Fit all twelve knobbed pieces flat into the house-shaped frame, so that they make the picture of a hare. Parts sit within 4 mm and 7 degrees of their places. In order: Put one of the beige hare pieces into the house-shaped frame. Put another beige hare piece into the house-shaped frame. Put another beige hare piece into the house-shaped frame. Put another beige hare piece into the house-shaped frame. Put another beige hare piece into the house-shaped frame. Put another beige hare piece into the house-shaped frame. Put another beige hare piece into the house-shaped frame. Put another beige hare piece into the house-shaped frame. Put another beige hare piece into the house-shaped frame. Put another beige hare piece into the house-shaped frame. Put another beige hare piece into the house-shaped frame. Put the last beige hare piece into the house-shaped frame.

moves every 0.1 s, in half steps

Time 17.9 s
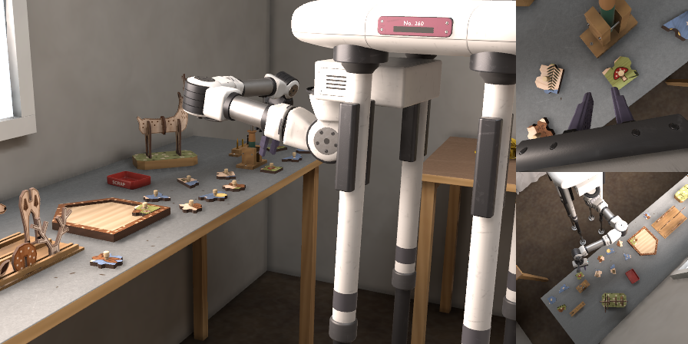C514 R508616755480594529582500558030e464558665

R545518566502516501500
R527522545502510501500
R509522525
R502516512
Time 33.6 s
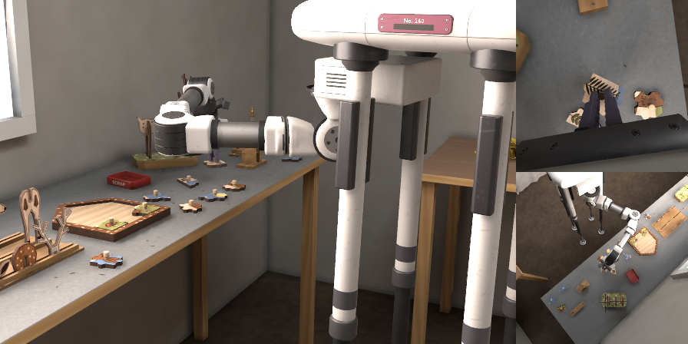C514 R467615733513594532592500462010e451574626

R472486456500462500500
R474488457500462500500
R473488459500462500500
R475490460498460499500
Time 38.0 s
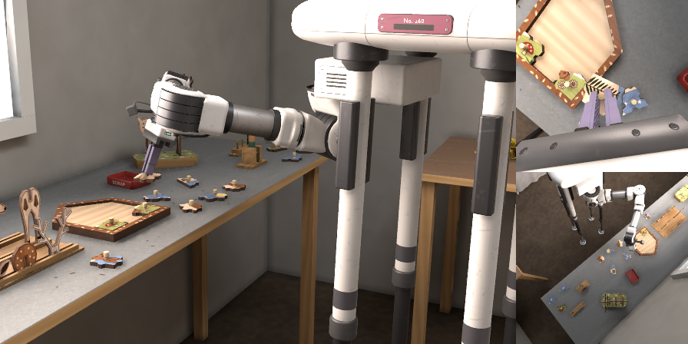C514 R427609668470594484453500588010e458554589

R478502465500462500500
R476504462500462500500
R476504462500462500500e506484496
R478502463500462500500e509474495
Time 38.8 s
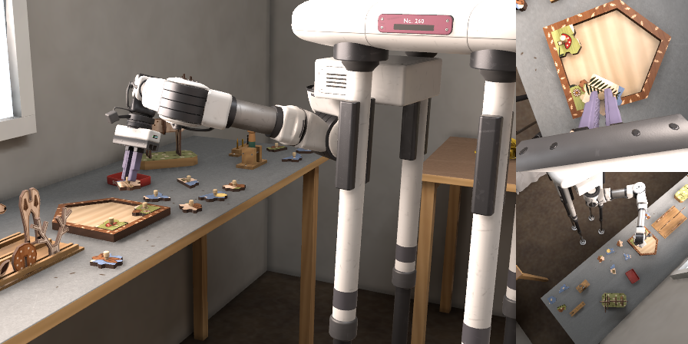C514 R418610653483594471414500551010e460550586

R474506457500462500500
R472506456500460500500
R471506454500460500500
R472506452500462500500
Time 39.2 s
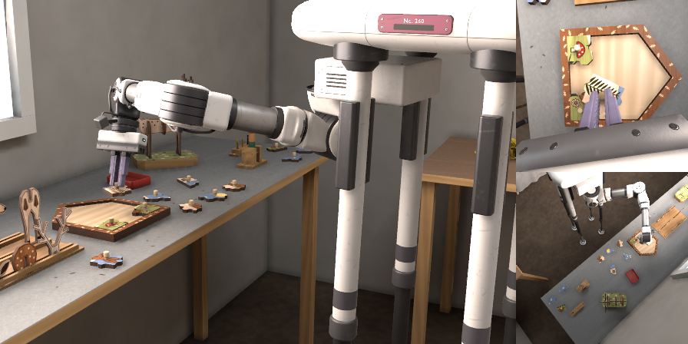C514 R412611644491594467403500525010e460551585

R470508451500462500500
R467510448499462502500e503490497
R465510447499462502500e505484498
R467510448499466502500e503490497
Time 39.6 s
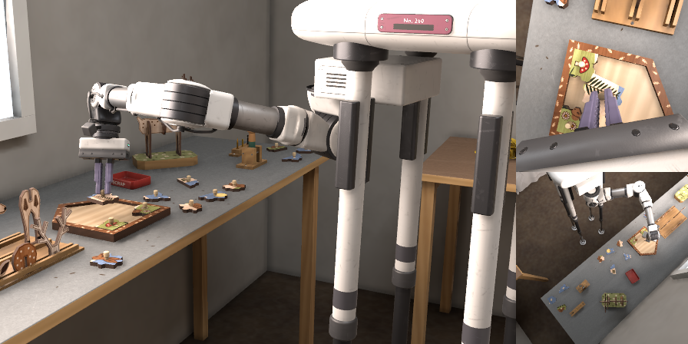C514 R407613635499594466400500501010e461550584

R470512451500470500500
R476516462500478500500
R485518474500488500500
R494516489500494500500
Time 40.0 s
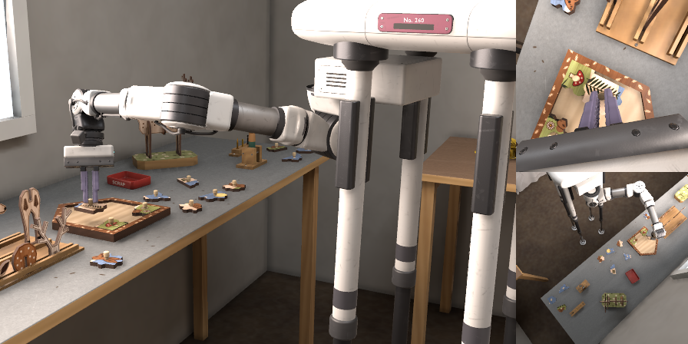C514 R401616626506594466402500482010e461552583

R497512497
R500508500
R500504500
hold
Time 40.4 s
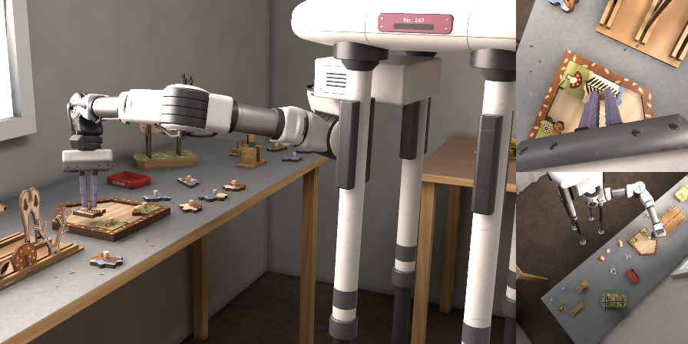C514 R401618625506594466402500480010e461553583

hold
R500502500
R500506500
R500512500
R500512500
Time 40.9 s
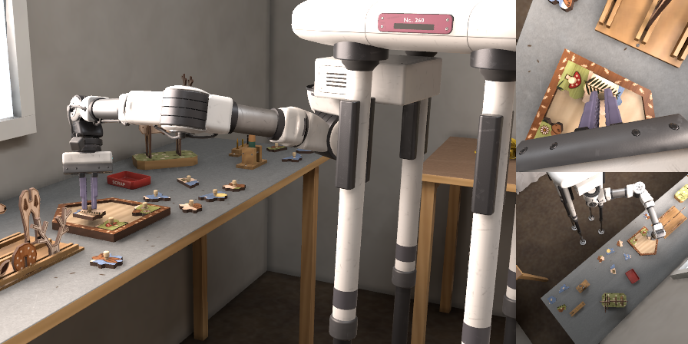C514 R401619625506594466402500480010e461553583

R500512500
R500512500
R502512501
R499512502
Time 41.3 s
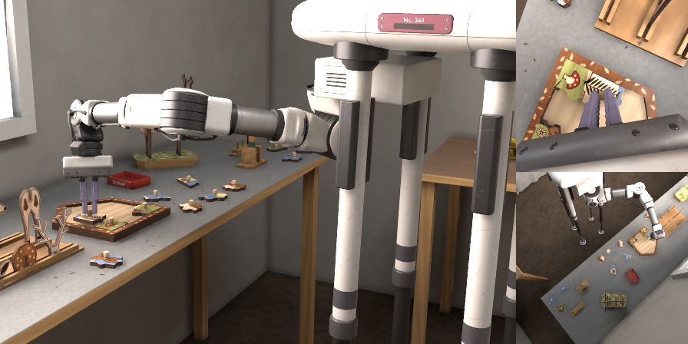C514 R401622625506594466402500481010e461555583

R500512500
R501512498
R503510497
R503506497
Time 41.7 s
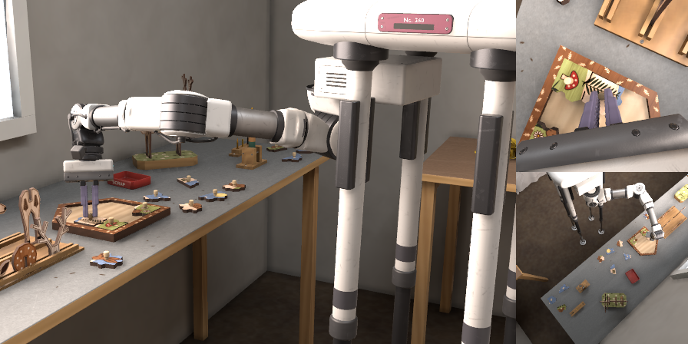C514 R401624625506594466402500481010e460556582

R503504497
R501504498
hold
R500502500
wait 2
R500502500500500500520
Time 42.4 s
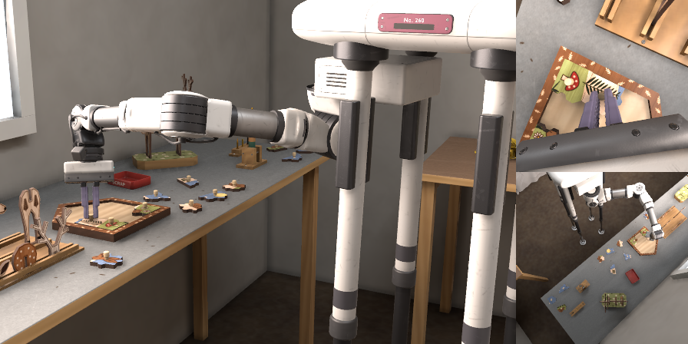C514 R401624625506594466402500481010e461556582

hold
hold
hold
hold
hold
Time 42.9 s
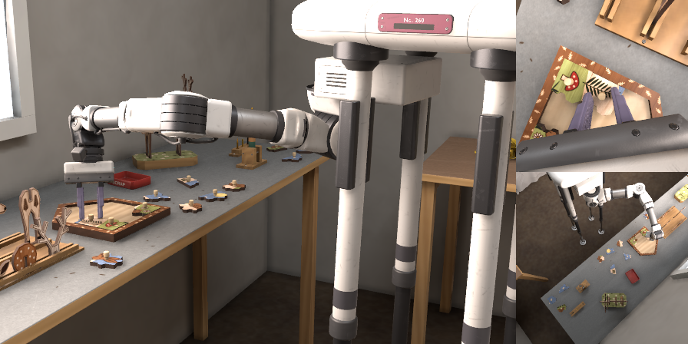C514 R402625625507594466402500481030e461556582

R500494500
R500482500
R507470505500502500500
R524462521502506501500
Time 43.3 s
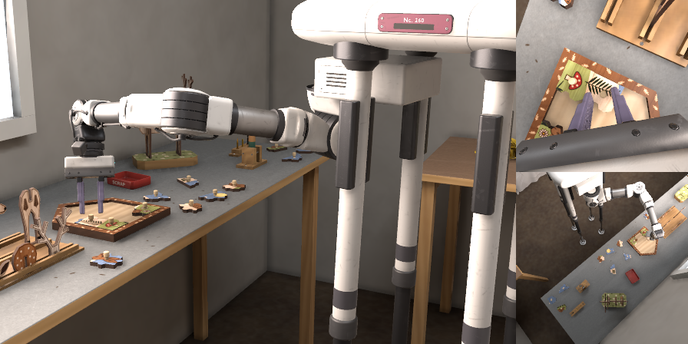C514 R402621625506594466402500481030e461554582

R544462541502512501500
R566470561502518501500
R578482573500522500500
R585488578503524499500
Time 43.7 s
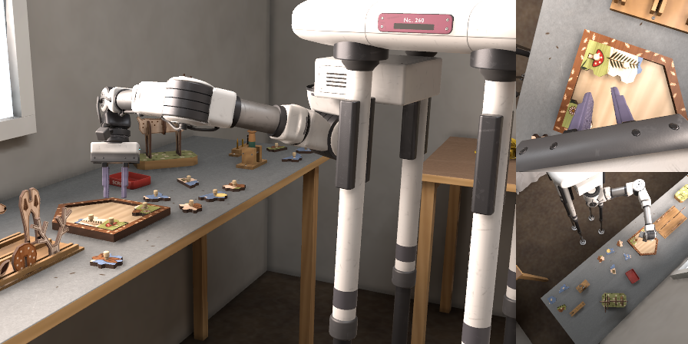C514 R416615638501594466400499495030e463549582

R587490578503528499500
R587492578503530499500e494492519
R587492578503532499500e489498526
R587492578503532497500
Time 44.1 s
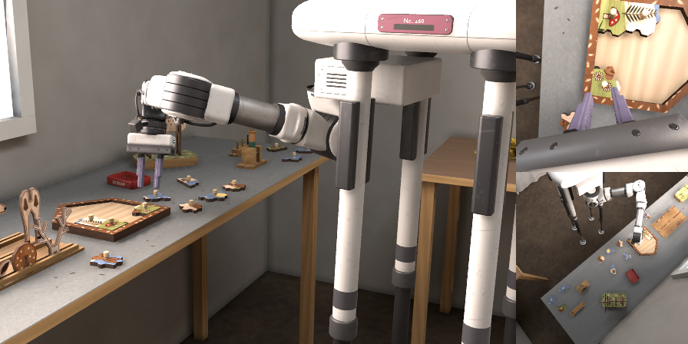C514 R433613654494595469401499516030e461547585

R587492578503534497500
R585492578503536497500
R585492578503538499500
R587492578503538497500
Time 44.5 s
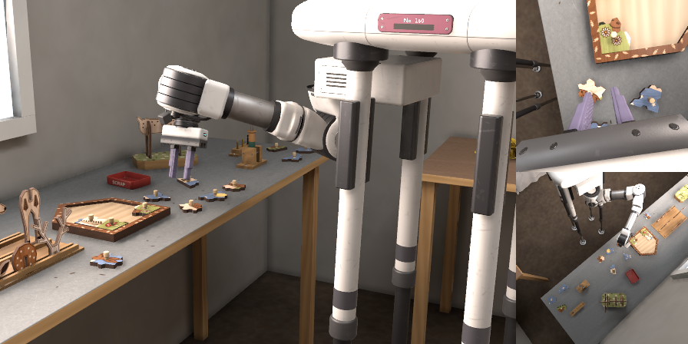C514 R451612669487595473409499541030e459545595

R589494579503538497500
R586494580503538497500e484502571
R586492580503540497500e486506578
R587492578503540497500
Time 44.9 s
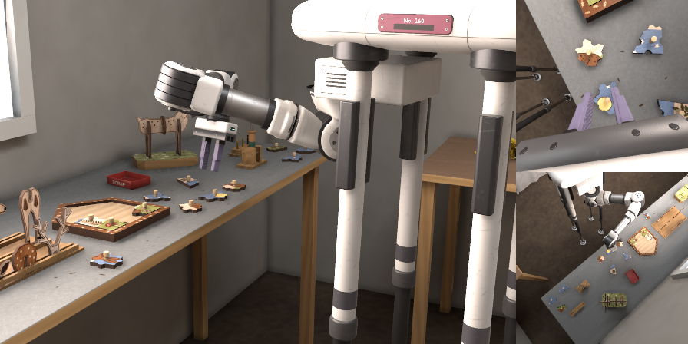C514 R468610686482596479423500564030e456545610

R587492578503538497500
R588492577503536497500
R587492578503536497500
R587492578502536496500
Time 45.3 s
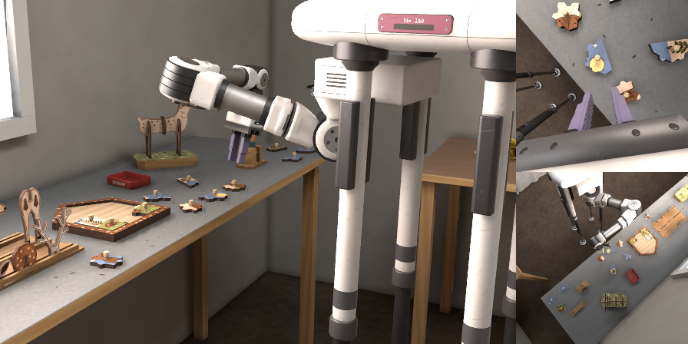C514 R484609700479597485440500580030e456544629

R587492578501534498500e517504602
R587492578501530498500
R587494578503530497500
R587492578502528496500
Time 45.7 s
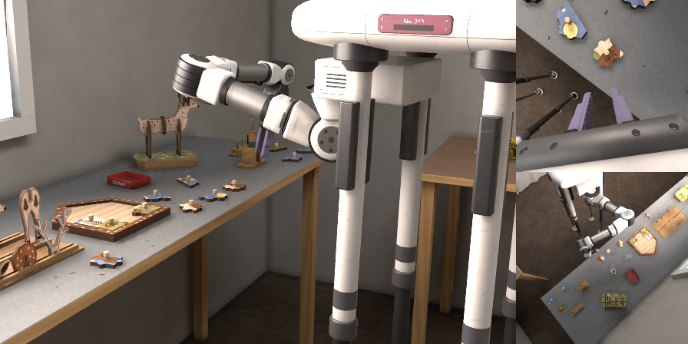C514 R503607718478597491462500593030e461544650

R582494574501524498500
R574494567501518498500
R558496554503514499500
R543496539503510499500
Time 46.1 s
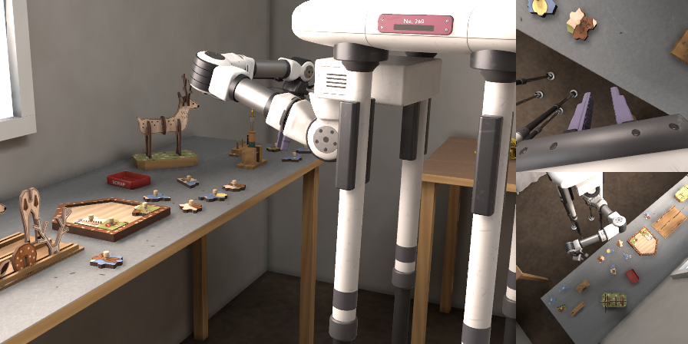C514 R517606731478597494474500597030e469544666

R527496524
R513498512500502500500
hold
hold
hold
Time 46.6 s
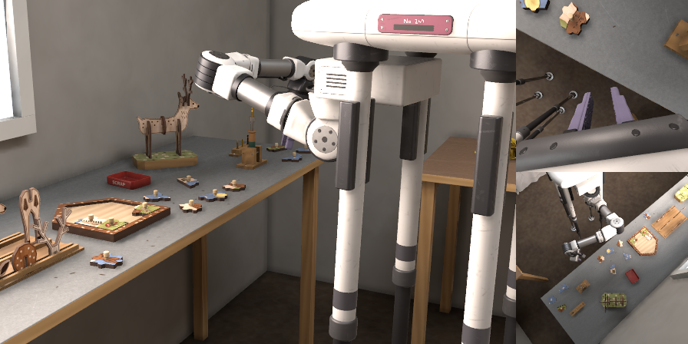C514 R520606733478597495475500597030e472544670

hold
B500499500
B501495502
B502489505
B503482508
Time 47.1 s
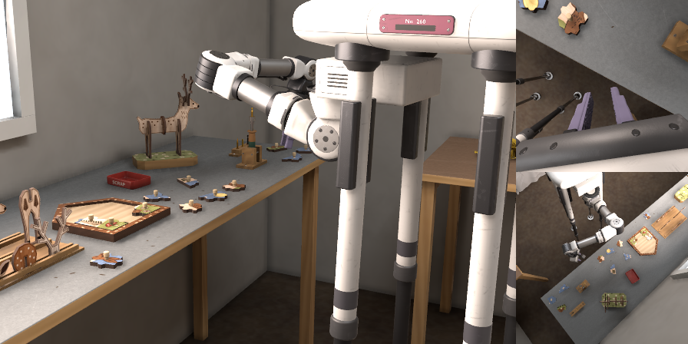C514 R519605735478597495475500597030e472544671

B504475510
B505469513
B506465515
B506461517
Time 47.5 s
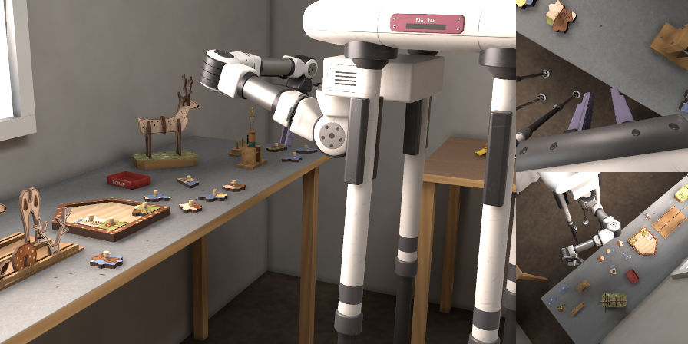C514 R520606744479597494471500596030e474544678

B507459518
B507457519
B508456518
B507457518
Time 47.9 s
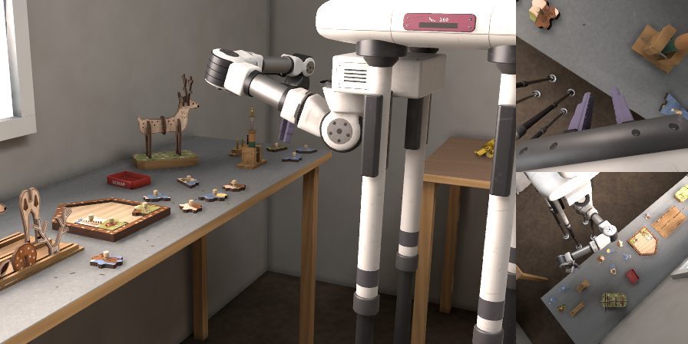C514 R519606756479597493466500594030e477544687

B507459517
B506462517
B506466515
B505471513
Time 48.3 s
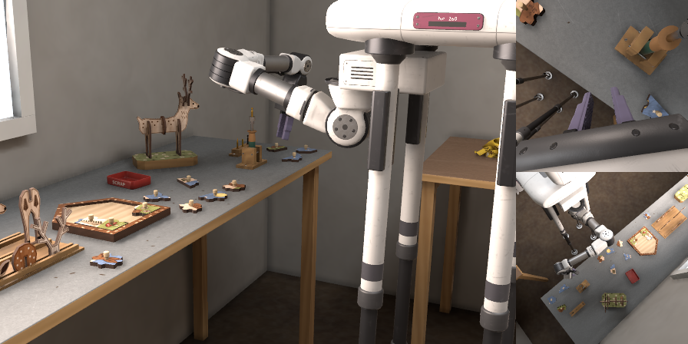C514 R518606766479597491462500592030e479544696

B504477510
B503483507
B502489504
hold
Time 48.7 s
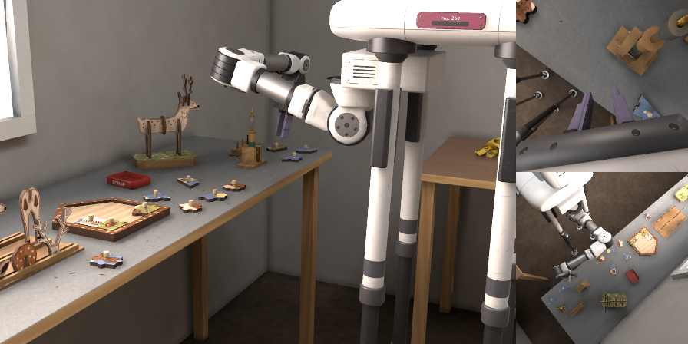C514 R518606771479597491460500592030e480544701

hold
hold
hold
hold
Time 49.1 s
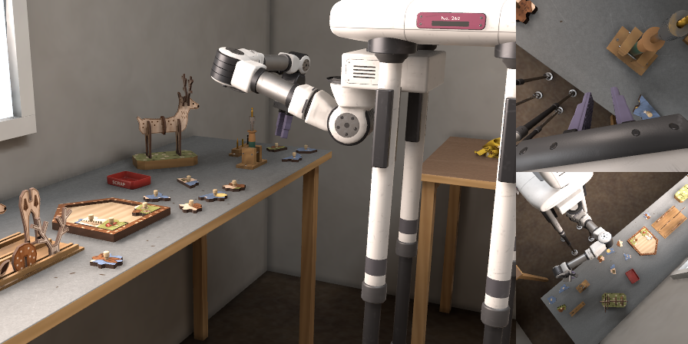C514 R518606771479597491460500592030e480544701

R506502513500502500500
R513504527500504500500
R522510548500508500500
R529512566501512498500
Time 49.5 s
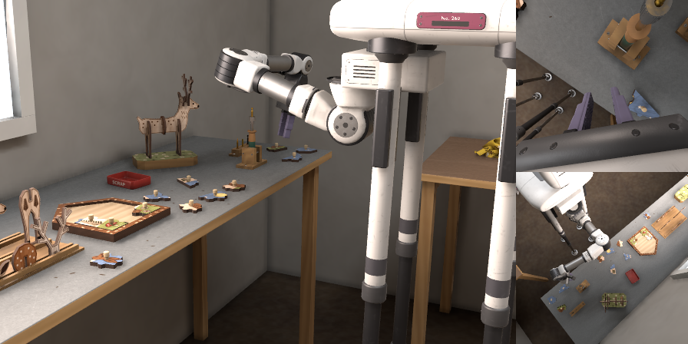C514 R521607778479597492464500593030e483545706

R537514584501518498500
R543518597501522498500
R547520603501526498500
R547520603501530498500
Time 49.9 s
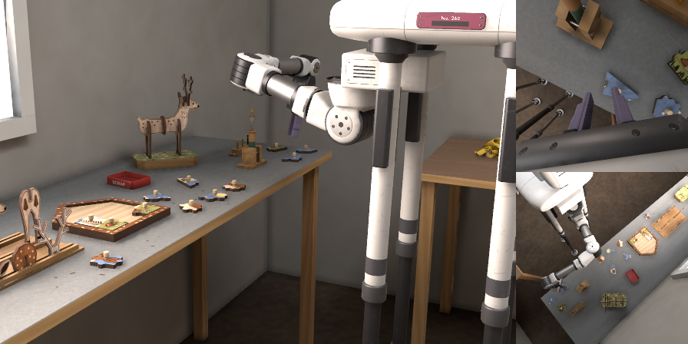C514 R529610797480598495479501598030e493549722

R547518603503530499500
R546518605503530497500
R546518605502528496500
R545520602501526498500
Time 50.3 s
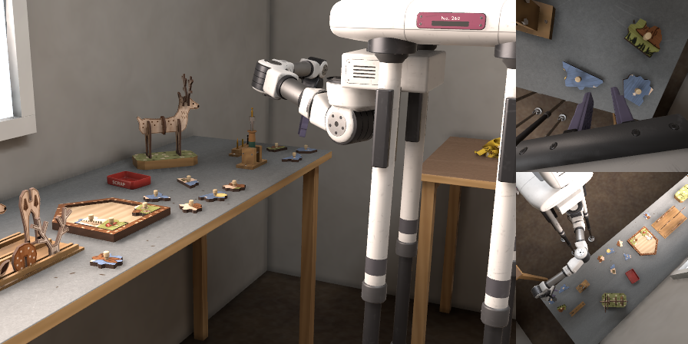C514 R538614818482598499499501600030e508555736

R542520593503522499500
R535520579503518499500
R521522556
R508524533502506501500
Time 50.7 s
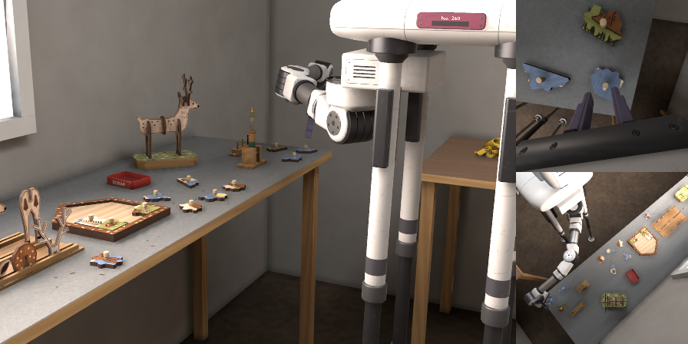C514 R544618832482598501509501600030e525560746

R500520515
R498512506
hold
R500502500
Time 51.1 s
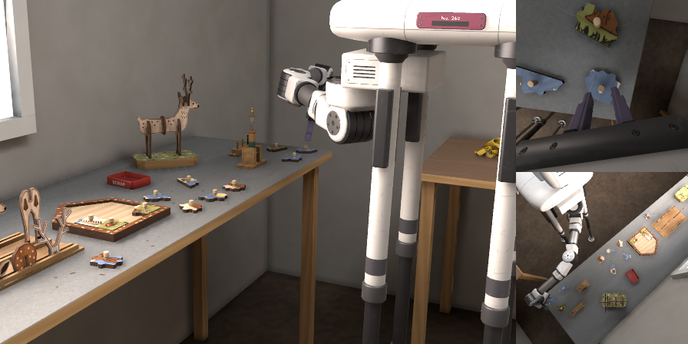C514 R544621834482598502510500599030e526562747

hold
hold
R496510498
R494520500
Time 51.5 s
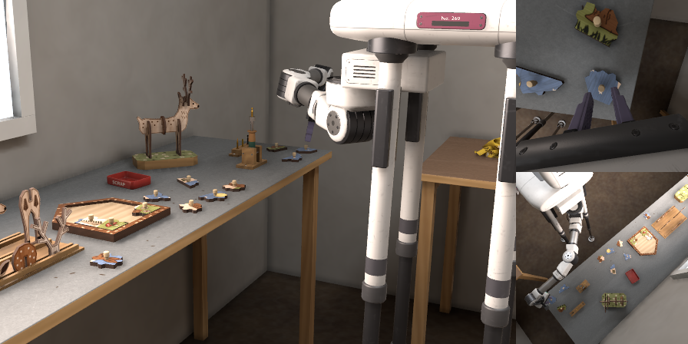C514 R544622833482598502510500599030e526562747

R492530499
R494530500
R496524498
R497514501
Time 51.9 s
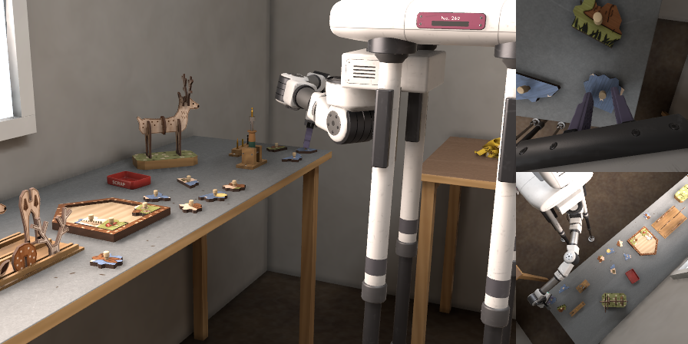C514 R543627833482598502510500599030e525565747

R499508502
hold
R500502500
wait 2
R502500501500500500470
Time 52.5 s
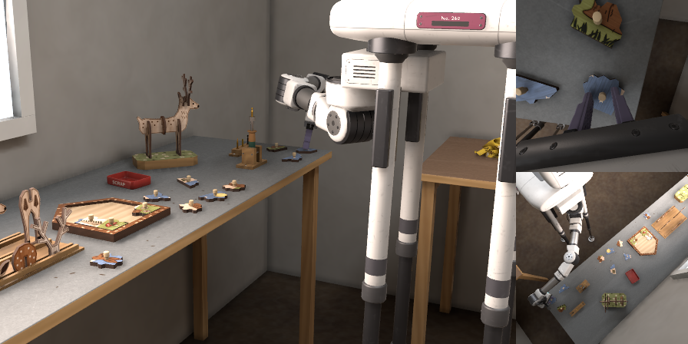C514 R543628834482598502510500599030e525566747

hold
hold
hold
hold
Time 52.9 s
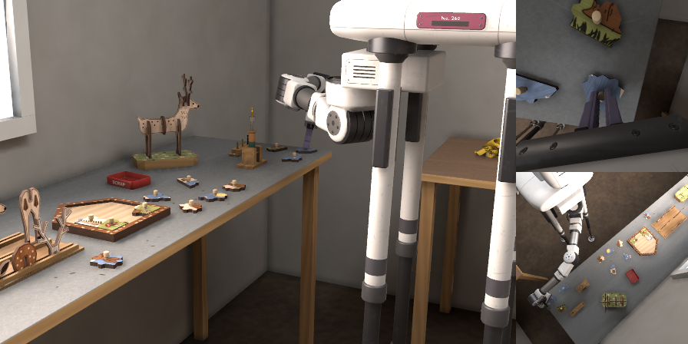C514 R543628834482598502510500599010e525566747

hold
R498494499
R498480499
R496466488
R489458468500502500500
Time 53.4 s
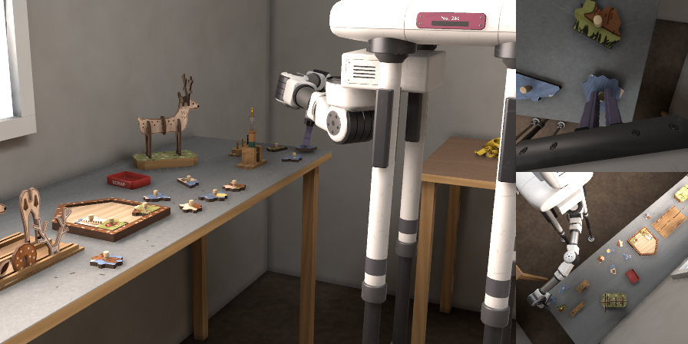C514 R543624833482598502510500599010e524564747

R479458440498506499500
R469460416498510499500
R464466401498510499500
R463470394498512499500e402472423
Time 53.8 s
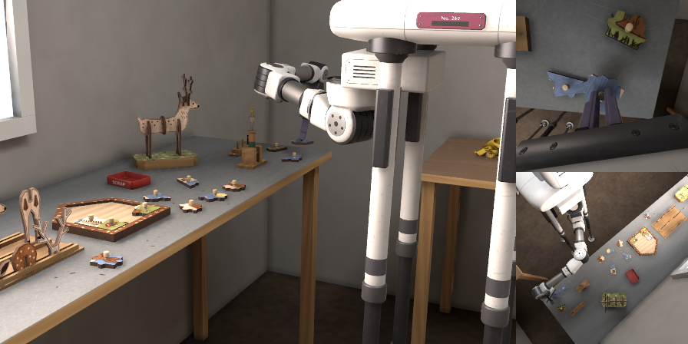C514 R537617818482598503516500599010e507556736

R463474394498512499500
R461476394498512499500
R461478394498514499500
R461478394498516499500
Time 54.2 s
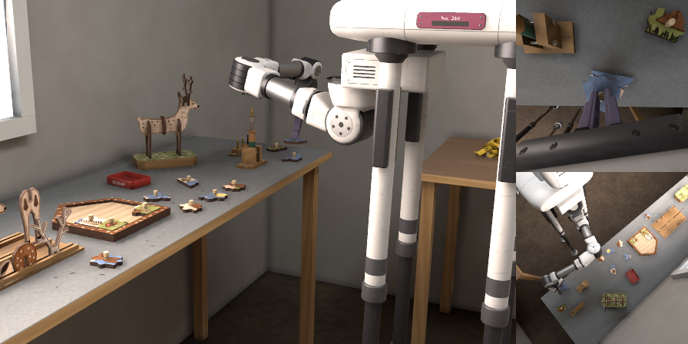C514 R530612796482598505525500597010e490551719

R459480395498516499500
R456480396500516500500
R453482397500516500500
R451484398498518499500e452500390
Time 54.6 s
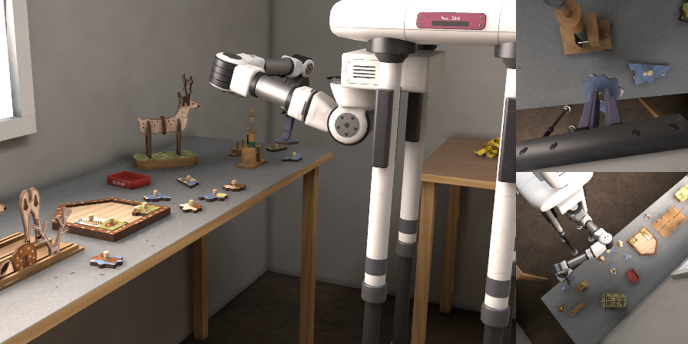C514 R521608775483598507536499593010e478547698

R446486398498518499500
R444488399498518499500
R443490401498518499500
R440490402500520500500
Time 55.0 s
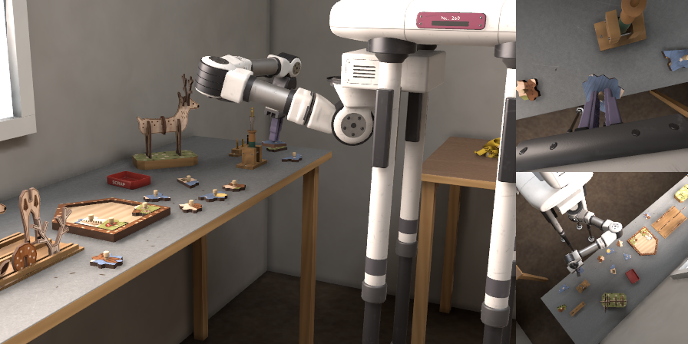C514 R510605754484598509548500588010e471548674

R438492404500520500500
R437494405500520500500e500530368
R437496405498520499500e508536369
R434496406497520501500e518536371
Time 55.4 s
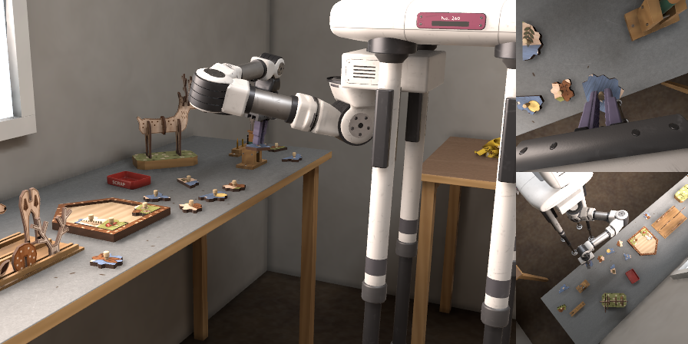C514 R499604737486598511558499581010e470554646

R432496408499520502500
R431500409500520500500
R429500409500520500500
R428502411499520502500
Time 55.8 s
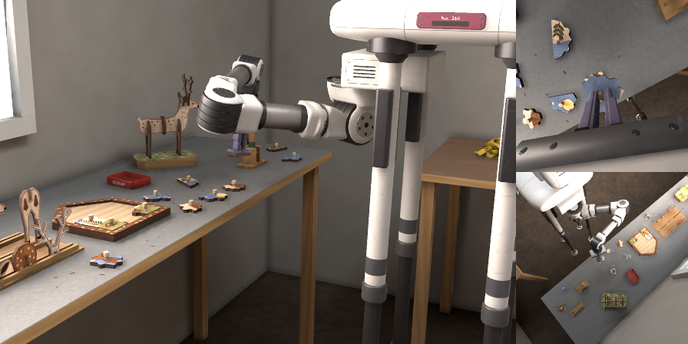C514 R484604716488598513571499571010e478561621

R428500412499520502500
R427502414497520501500
R425502413498520499500e549542432
R422504415500520500500
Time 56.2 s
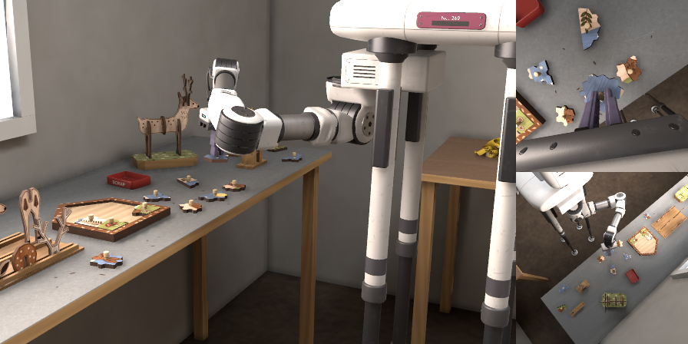C514 R471604700489598514579500561010e488569604

R422504416499518502500
R421508418499518502500
R418506419499520502500
R416506420499520502500
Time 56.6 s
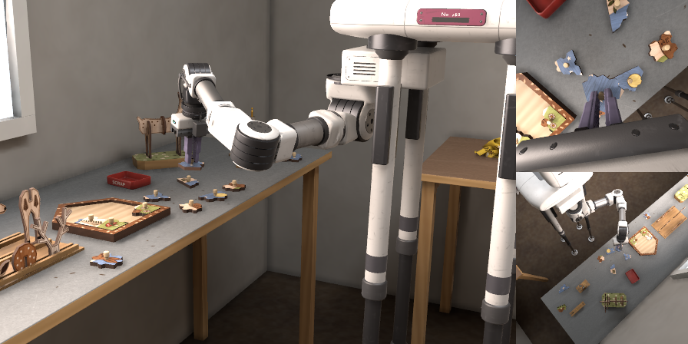C514 R453605681492598516587500549010e497575595

R415506422497518501500e511516489
R415508427498516499500e503514497
R413510428500516500500
R409508431499516502500
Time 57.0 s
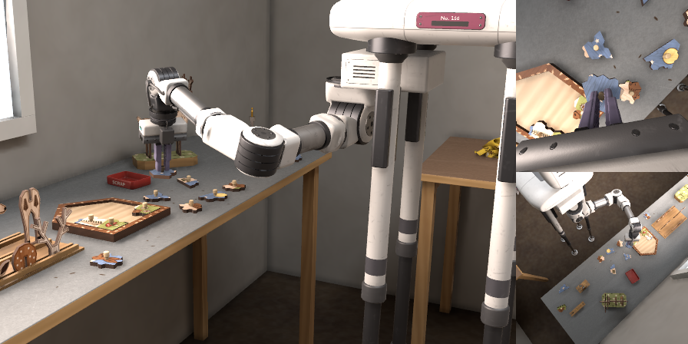C514 R438606668494598517592499539010e498577594

R411514432499516502500
R408514435499516502500
R405514436499514502500
R404514438499514502500
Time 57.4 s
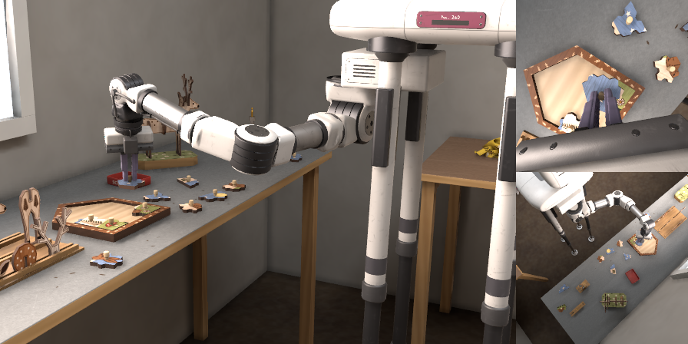C514 R417609652496598518596499528010e494576598

R406514440499514502500
R406516440497512501500
R411516442497510501500
R420516448498508504500
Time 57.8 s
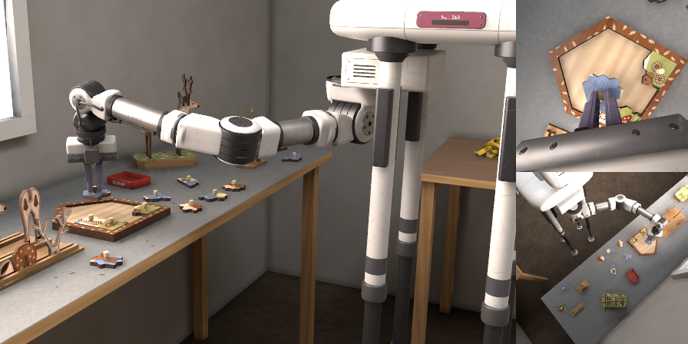C514 R399612639498598518598499519010e485573607

R438516462498506504500
R457516474499504502500
R475516488
R489514495
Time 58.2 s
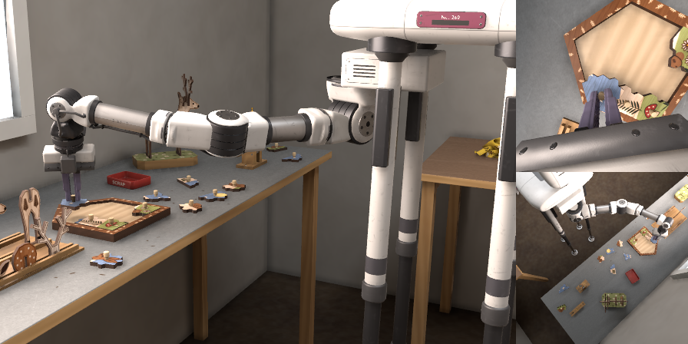C514 R389615633497598518599500516010e480572616

R496510500
R500506500
hold
hold
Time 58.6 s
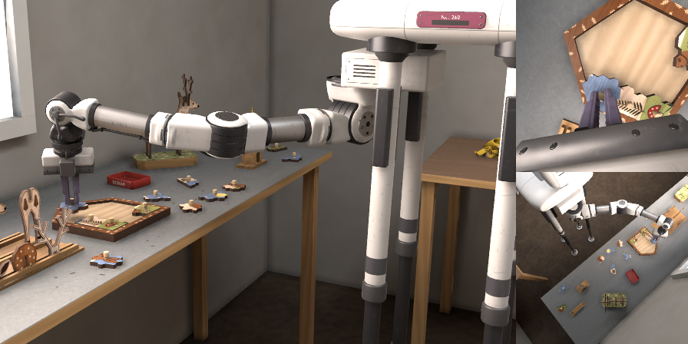C514 R389617633497598518599500516010e480573616

hold
R500502500
R500506500500502500500
R500510500
R499512502500504500500
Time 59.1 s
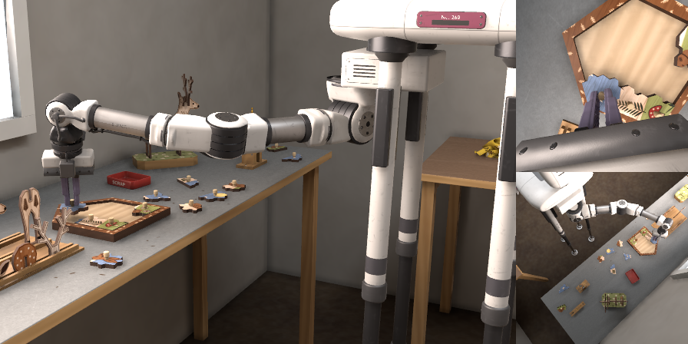C514 R389618633497598518599500515010e480573616

R499512502
R500512500
R500512500
R500512500
